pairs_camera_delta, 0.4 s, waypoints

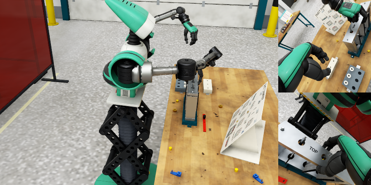R 330 -64 1770, -4 87 49, -99 -11 12, 52, tips 15 14 124, 24 81 125, 5 81 125, -10 43 56, -22 42 50. L 341 -341 1966, -1 88 48, -71 -35 61, 21, tips 15 -29 124, 24 -64 126, 6 -64 126, -10 -40 66, -21 -39 59. Base. Camera 1012, 0 -87 -49

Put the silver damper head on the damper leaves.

R: position x=-1 y=+2 z=+1 grip=-15 thumb thumb_x=+1 thumb_y=+25 thumb_z=-5 index index_x=+0 index_y=-12 index_z=-2 middle middle_x=-1 middle_y=-13 middle_z=-3 ring ring_x=+0 ring_y=+0 ring_z=+0 little little_x=+0 little_y=+0 little_z=+0 | L: position x=-1 y=+0 z=+0 index index_x=+0 index_y=+0 index_z=+0 middle middle_x=+0 middle_y=+0 middle_z=+0 ring ring_x=+0 ring_y=+0 ring_z=+0 little little_x=+0 little_y=+0 little_z=+0 | base forward=+0 left=+0 turn_left=+0.0
